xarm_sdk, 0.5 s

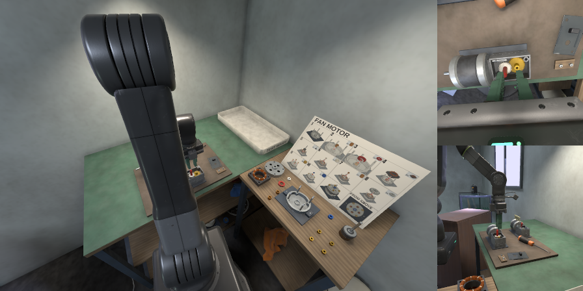R 425 -88 969, 0 0 -100, 19 -98 0, 20. Camera -90 -29 1528, 71 -26 -66, -35 -94 0
arm.set_servo_cartesian([425.5, -87.6, 969.2, 179.9, 0.0, 10.8])
arm.set_gripper_position(157)

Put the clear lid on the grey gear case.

arm.set_servo_cartesian([495.0, -198.8, 929.0, 180.1, -0.1, 2.4])
arm.set_gripper_position(234)
